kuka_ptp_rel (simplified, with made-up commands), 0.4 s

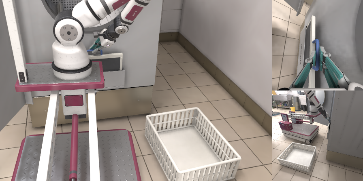R joints 89 55 49 139 30 9 -7, 709 -104 546, 45 53 -72, 82 8 57, 10. Torso joints 97. Camera -725 -76 1182, 83 -16 -53, -16 -99 5

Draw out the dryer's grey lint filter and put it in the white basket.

PTP_REL {A1 2.42, A2 -8.06, A3 3.79, A4 1.19, A5 2.14, A6 5.81, A7 2.95}
GRIP(0.5)
